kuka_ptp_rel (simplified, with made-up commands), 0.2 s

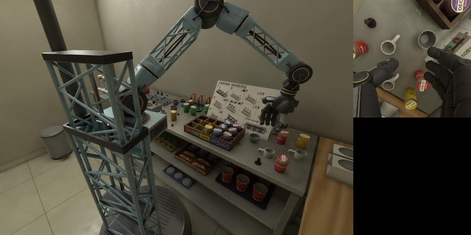R joints 39 43 -33 92 30 61 -108, 408 -598 937, 2 14 -99, 91 41 7, 56, tips 0 -40 176, 30 38 178, 0 39 178, -30 38 178. Torso joints 478. Base. Camera -435 -510 1367, 78 43 -46, 47 -88 -3

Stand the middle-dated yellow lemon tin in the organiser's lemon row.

PTP_REL {A1 2.38, A2 4.92, A3 0.40, A4 -9.71, A5 0.22, A6 5.41, A7 2.64}
GRIP(56.1)
